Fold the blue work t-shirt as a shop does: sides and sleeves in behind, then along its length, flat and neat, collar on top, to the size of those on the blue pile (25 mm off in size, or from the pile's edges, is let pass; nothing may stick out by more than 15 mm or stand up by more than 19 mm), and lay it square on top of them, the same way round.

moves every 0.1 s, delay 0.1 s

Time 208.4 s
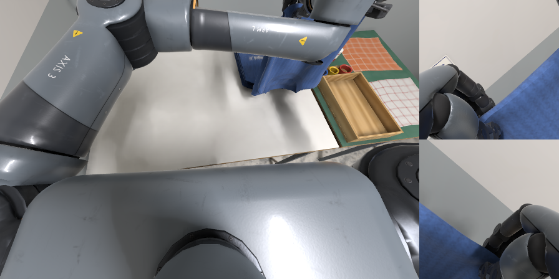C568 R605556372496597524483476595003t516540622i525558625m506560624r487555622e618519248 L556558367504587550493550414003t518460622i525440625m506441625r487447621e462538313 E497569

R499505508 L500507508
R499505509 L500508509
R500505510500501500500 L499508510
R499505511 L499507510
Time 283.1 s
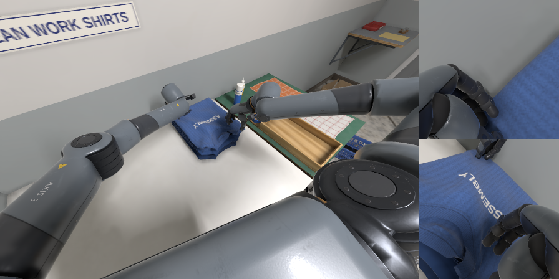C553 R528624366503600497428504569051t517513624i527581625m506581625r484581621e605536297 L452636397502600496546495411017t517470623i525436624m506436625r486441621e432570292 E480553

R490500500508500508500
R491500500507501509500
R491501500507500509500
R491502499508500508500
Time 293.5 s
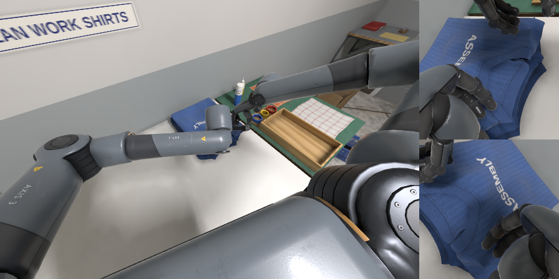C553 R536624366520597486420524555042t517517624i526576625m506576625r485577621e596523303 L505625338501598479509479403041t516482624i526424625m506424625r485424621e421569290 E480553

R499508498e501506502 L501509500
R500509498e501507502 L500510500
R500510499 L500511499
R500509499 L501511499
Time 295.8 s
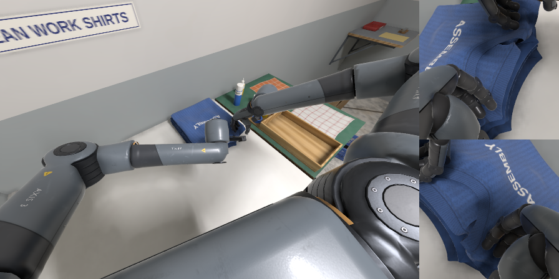C553 R537634366520597486420524555042t517517624i526576625m506576625r485577621e596529306 L504636336501598480509479403041t516482624i526424625m506424625r485424621e421574288 E480553

R502501501 L497500496
R502501501 L497501496
R502500500 L497501497
R502500500 L497500497
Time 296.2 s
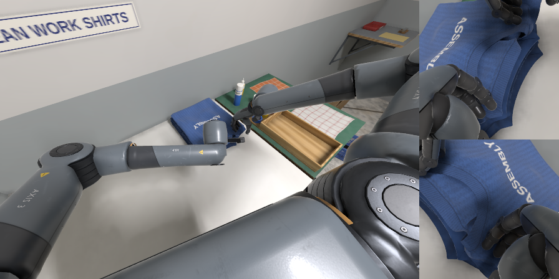C553 R538634366520597486420524555042t517517624i526576625m506577625r485577621e596529306 L503636335501598480509479403041t516482624i526424625m506424625r485424621e420574288 E480553

R502500501m500499500 L497500497
R502500501 L498500498
L498500498
R501500500 L498500498
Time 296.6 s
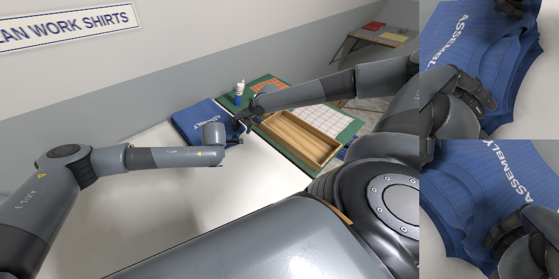C553 R538634367520597486420524555042t517517624i526576625m506576625r485577621e596529306 L502636334502598479509479403041t516482624i526424625m506424625r485424621e418574287 E480553

R501500500
hold
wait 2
R500498500 L500497500
R500495500 L500493500
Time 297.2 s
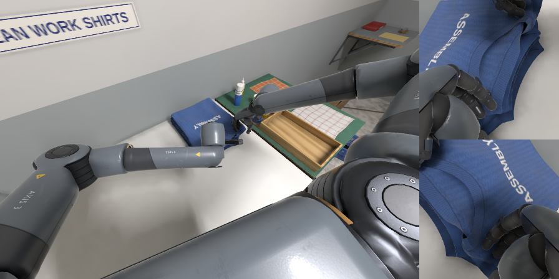C553 R539634367520597486420524555042t517517624i526576625m506576625r485577621e596529305 L501636333501598479509479403041t516482624i526424625m506424625r485424621e418574287 E480553

R500493500 L500491500
R500492500 L499490499
R500491500 L499489499
R500491500 L499489499501499500500
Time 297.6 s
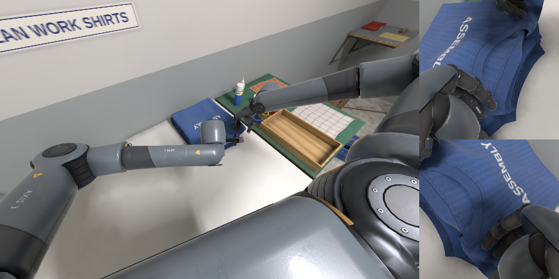C553 R539631367520597486420524555042t517517624i526576625m506576625r485577621e597528304 L501633333501598479509479403041t516482624i526424625m506424625r485424621e417573287 E480553

R501490501501500501500 L498489498502498500500
R502490501502501503500 L496489497503498500500e494494500
R503490501502501504500 L494489496503498500500e493493500
R505490502502501503500 L493490496503498501500
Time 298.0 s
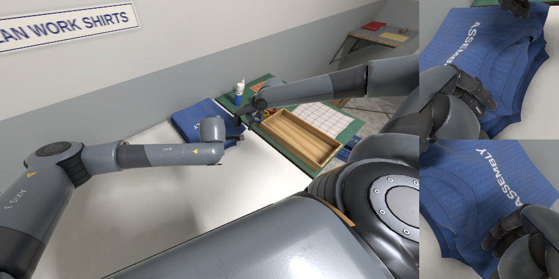C553 R539627367518598488420522556042t517517624i526576625m506576625r485577621e599528301 L500628333502598482511482402041t516482624i526424625m506424625r485424621e415571287 E480553

R505491504502501503500 L491491495503498501500
R506491504502501503500 L490491495502498500500
R506492504502501503500 L489492494502498500500
R506492504502501503500 L489493494502498501500
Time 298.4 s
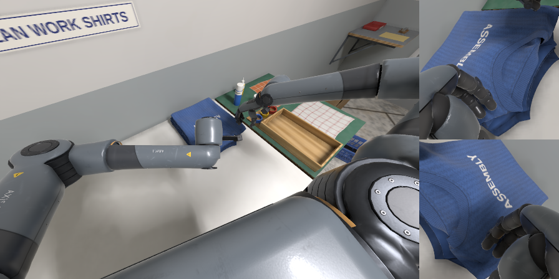C553 R541623368513599491420516558042t517517624i526576625m506576625r485577621e602527298 L497624331502599487514486402041t516482624i526424625m506424625r485424621e411569286 E480553

R506493505502501503500 L489494494502498501500
R507494505502501503500 L490495494502498500500
R506496504502500502500 L490496495502499500500
R505497503501500502500 L492497496
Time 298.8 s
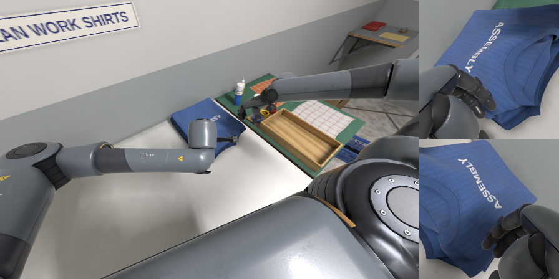C553 R544620371508599494420511559042t517517624i526576625m506576625r485577621e603527295 L492621328502599490517490402041t516482624i526424625m506424625r485424621e407569284 E480553

L495498497501500501500
hold
hold
hold
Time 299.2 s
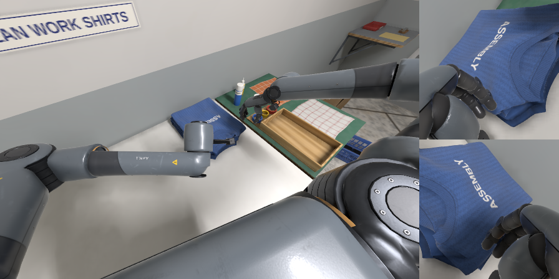C553 R545619371507600495420509560042t517517624i526576625m506576625r485577621e604528294 L490620327501600492517492402041t516482624i526424625m506424625r485424621e405568283 E480553

R503499501 L498500497
R506498503 L495499494
R509498504 L492498492
R511498505 L491498491
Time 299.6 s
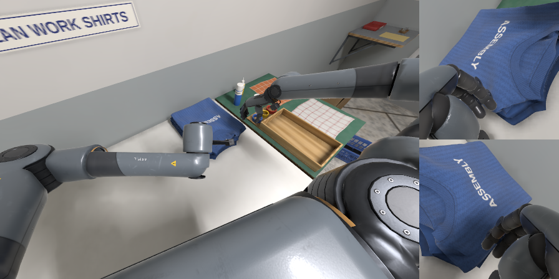C553 R547619372507600494420509559042t517517624i526576625m506576625r485577621e604528294 L489620326501600492517492402041t516482624i526424625m506424625r485424621e404568282 E480553

R512498506 L491498490
R512498506 L490498489e489497493
R512498506 L490498490e489496493
R511498506 L491498490e489497493
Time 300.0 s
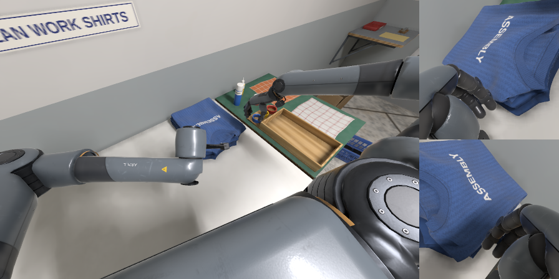C553 R552618374507600495420509559042t517517624i526576625m506576625r485577621e604528293 L485619322501600492517492402041t516482624i526424625m506424625r485424621e400568279 E480553

R509498505 L493499491
R508499504 L494499493
hold
L498500499
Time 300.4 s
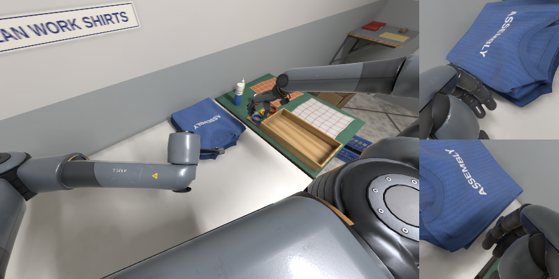C553 R556618377507600495420509559042t517517624i526576625m506576625r485577621e604528293 L481618318501600492517492402041t516482624i526424625m506424625r485424621e396567277 E480553

R500499500
hold
hold
hold
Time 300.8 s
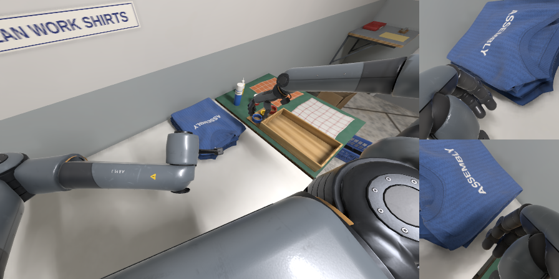C553 R556617377507600495420509559042t517517624i526576625m506576625r485577621e605528293 L481618318501600492517492402041t516482624i526424625m506424625r485424621e396567277 E480553

R501500502500497500500r500499500 L501500504t501501500m500499500r500499500
R500500504501494501500r500498500 L502500507500501500500t501502500i500499500m500498500
R499501505501492502500t500505500i500498500m500499500 L503500510500502500500
R500501505500491502500t500502500 L502500511501502500500t500502500i500498500r500498500
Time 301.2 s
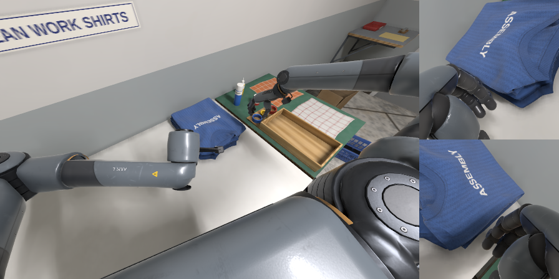C553 R556617378506600496417507555042t517518624i526576625m506576625r485575621e604528294 L481619320501600492516491402043t517483624i526424625m506423625r485423621e396567277 E480553

R500501505500490502500t500504500m500499500 L502500512501502500500m500499500
R499500506501489503500t499500500i500499500m500498500r500499500 L503500512501503499500t500502500i500498500m500498500r500498500
R499501506501489503500t500503500i500499500m500499500 L503500513501503499500i500498500
R499501506500488503500t500501500i500499500m500498500r500498500 L503501514501503500500t500502500i500498500r500498500
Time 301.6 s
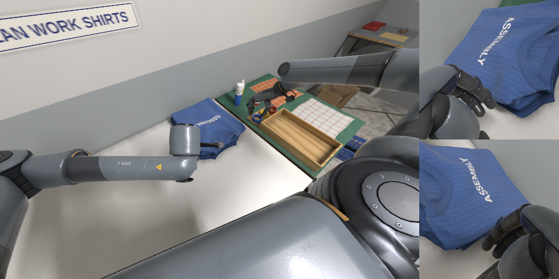C553 R556618380503600498409504541037t517521624i526574625m506574625r485574621e602529298 L483619325501600493513492401046t517485624i526422625m506421625r485421621e397567278 E480553

R499502506500487503500t500504499i500498500m500499500 L504501515501503500500t500502500i500498500m500499500
R499502506501486503500t500501500m500498500r500498500 L504502516501504500500t500502500i500498500m500498500r500498500
R499503505501485503500t500503500m500499500e489505514 L503502516501504500500t500502500i500498500m500498500r500498500
R498503505501485503500t500499500i500499500m500498500r500498500 L504502516501504500500t500502500i500498500m500498500r500498500
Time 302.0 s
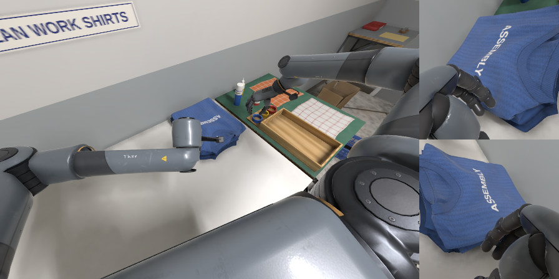C553 R555619383499600499402499522032t517523623i526572624m506572625r485572621e598531304 L484619332500600494507494400050t517487624i527420625m506420625r484420621e399566280 E480553

R497504504501485504500t500502500i500499500m500499500 L504502517501503500500t500503500i500498500m500498500r500497500e505496505
R498505504501485504500t500506499i500496500m500498500r500498500e491515513 L504502517501503500500i500498500m500498500
R499505504501484503500t500501500i500500501m500499500e492519512 L504502517501504500500t500503500i500497500m500497500r500497500
R499506503500484503500t500504500i500498500m500498500r500498500e490520513 L504503517501504500500
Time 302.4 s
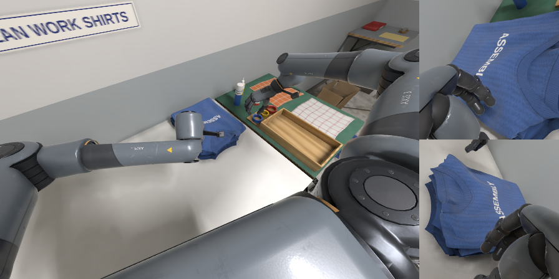C553 R554621385494600500400494499027t517527623i526570625m506570624r485570621e594535310 L486620339500600495502495400055t517489624i527417625m506417625r484417621e402565282 E480553

R498507503500485503500t500498501e489520512 L504503517502504500500t500503500i500497500m500497500r500498500
R498507503501485503500t500499500i500497499m500498500r500498500e489520511 L504503517502504499500t500503500m500497500r500498500
R498507503501485503500t500502500i500497500m500499500e487520512 L503503516501504499500i500498500r500498500
R498508502501485503500t500501500i500498500m500498500r500498500e485520512 L503503516501503500500t500503500i500497500m500497500r500497500e502499501
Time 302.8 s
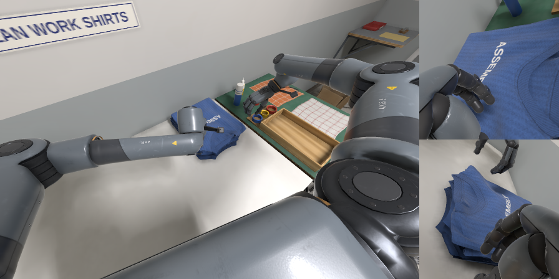C553 R553624386489599499404489476026t517526624i525568624m506569624r485568621e590544315 L488622347500600496496496400062t517492624i527414625m506414625r484414621e405565284 E480553

R498509502501485503500t500503500m500499500e483520511 L504505515501503500500m500498500
R499509502501486503500t500499500i500499500m500498500e482520511 L504506514501503500500t500503500i500498500m500498500r500497500
R499508502500487503500t500502500i500498500m500499500r500499500e479519511 L503505514502503500500i500499500
R498508501500487502500t500499500i500499500m500498500r500499500e477517511 L503506513502503500500i500498500m500498500r500498500
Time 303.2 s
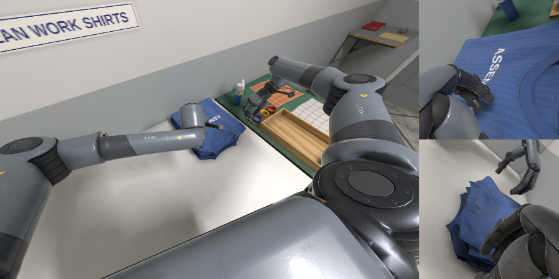C553 R553628387484599497412485455022t517528624i525566625m506567624r486567621e583553320 L490624353500600497491497400067t517495624i527412625m506411625r484411621e408565285 E480553

R498509501501490502500t500504499i500499500m500499500e478511510 L502506512501503500500
R498510501501493501500t500499500e480510509 L502505511501502499500t500502500i500498500m500498500r500499500
R498514500500496500500 L503505510501502499500r500499500
R498519498500498500500 L503505509501502500500i500499500r500499500
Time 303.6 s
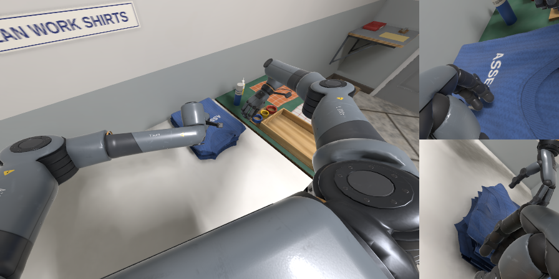C553 R552631387482598496419483444020t517529623i525565625m506566624r486566621e574559324 L491626359500600499487499401070t517497624i528410625m506410625r484410621e411566287 E480553

R498520498 L502505508i500499500m500499500r500499500
R498518498 L502504507501501500500
R499510499
R500503500
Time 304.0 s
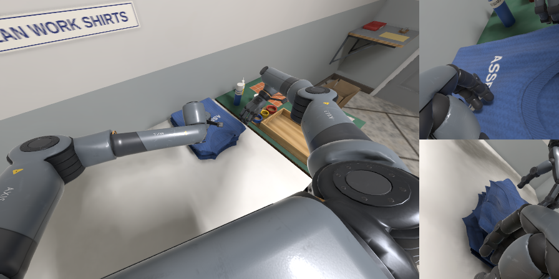C553 R551640386482598495420482443021t517528623i525565625m506566624r486566621e568564325 L492628362500600500485500401072t516497624i528409625m506409625r483409621e413567287 E480553

hold
hold
hold
hold
R499500499 L500502500
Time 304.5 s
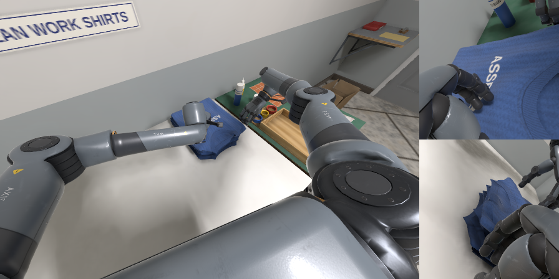C553 R551640387482598496420483443021t517528623i525565625m506566624r486566621e567565326 L492628362500600500485500401072t516498624i528409625m506409625r483409621e413567287 E480553

R498500498 L500503500
R497500497 L500505500
R497500497 L500505500
R497500497 L500506500
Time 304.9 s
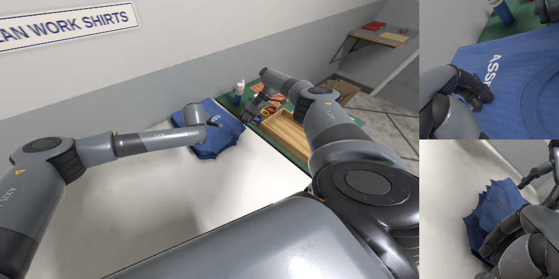C553 R550640386482598496420483443021t517528623i525565625m506566624r486566621e569564325 L492630362500600500485500401072t516498624i528409625m506409625r483409621e413568287 E480553

R496500497 L500507500
R496499497 L500507499t500499500i500501500m500501500r500504500
R495499497 L500506499t501495500i500504500m500502500r500505500
R496500497 L500506500t501493500
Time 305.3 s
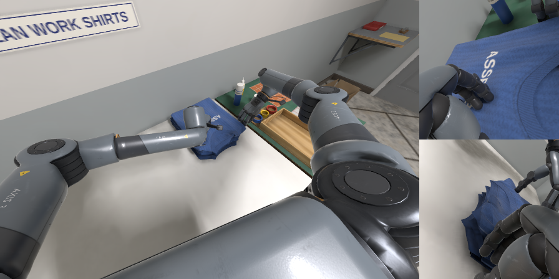C553 R548640385482598496420483443021t517528623i525565625m506566624r486566621e573563324 L492633362500600500485500401071t517497624i528409625m506409625r484411621e414569287 E480553

R497500497 L500506500i500504500m500503500r500503500
R497500498 L500506500t500497500m500503500r500504500
R497500498 L499505500i500502500m500503500r500505500
Li500502500m500503500
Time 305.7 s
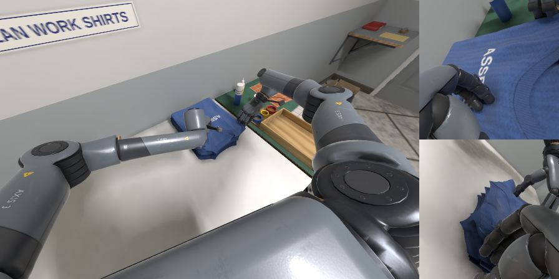C553 R547640384482598496420483443021t517528623i525565624m506565624r486566621e575562323 L492635362500600500485500401062t517492624i527413625m506412625r484416621e414571287 E480553

Lt499500500r500503500
hold
Lt500501500
hold
Rm500501501
R501500501 L500498500
R502500501 L500494499
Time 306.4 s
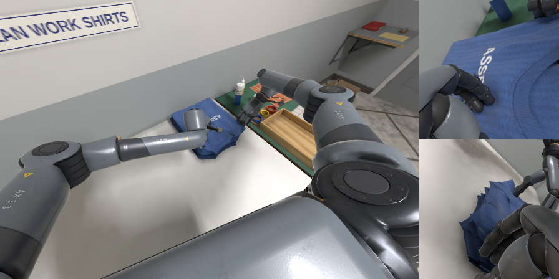C553 R547640384482598496420483443021t517528623i525565624m506565624r486566621e575562323 L492635362500600500485500401062t517493624i527414625m506414625r484419621e414571287 E480553

R503499502 L499490499
R503499502 L499488498
R504499503 L500488497r500501500e496491501
R504499503m500499499 L499490495t500501500i500498500m500498500r500497500
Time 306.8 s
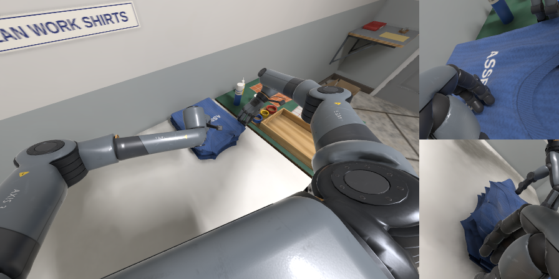C553 R548640384482598496420483443021t517528623i525565624m506566625r486566621e574563323 L492632362500600500485500401061t517493624i527415625m506414625r484419621e413569287 E480553

R504499504 L499491493t500505500i501494500m500494500r499489500
R505499504 L498492490
R504499504 L498494487
R504499503 L497496485
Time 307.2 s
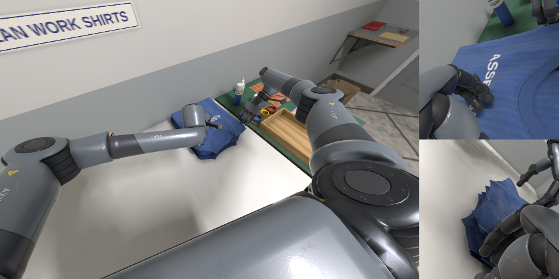C553 R550639386482598496420483443021t517528623i525565624m506565624r486566621e570564325 L491628359500600500485500401069t517496624i527410625m506410625r484411621e411567286 E480553

R503499502 L498497486
R504499502e486502504 L498498487
Re489500503 L499499491
hold
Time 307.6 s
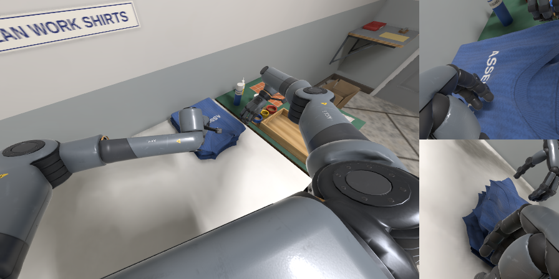C553 R552639387482598496420482443021t517528623i525565624m506565624r486566621e565565326 L490626353500600501485501401072t517497624i528409625m506409625r483409621e407567285 E480553

hold
hold
L500502500
L500504499
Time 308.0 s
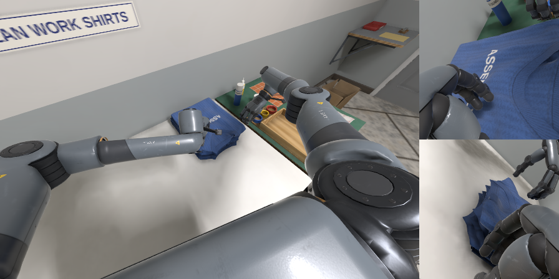C553 R552639387482598496420483443021t517528623i525565624m506565624r486566621e564565327 L490626352500600500485500401072t517497624i528409625m506409625r483409621e407567284 E480553

L500505499
L500506499
L501507499
L501508498
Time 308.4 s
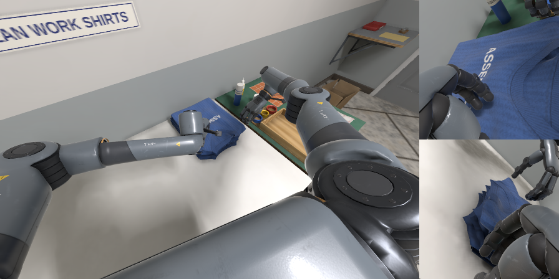C553 R552639387482598496420483443021t517528623i525565624m506565624r486566621e564565327 L490628352500600500485500401072t517497624i528409625m506409625r483409621e407568284 E480553

L500508498
L500508499
L500508499
L500508499
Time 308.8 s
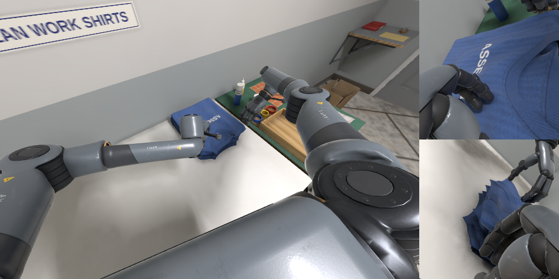C553 R552639387482598496420483443021t517528623i525565624m506565624r486566621e564565327 L490632351500600500485500401072t517497624i528409625m506409625r483409621e407570284 E480553

L500507499
L501506499
L501506499
L500505499
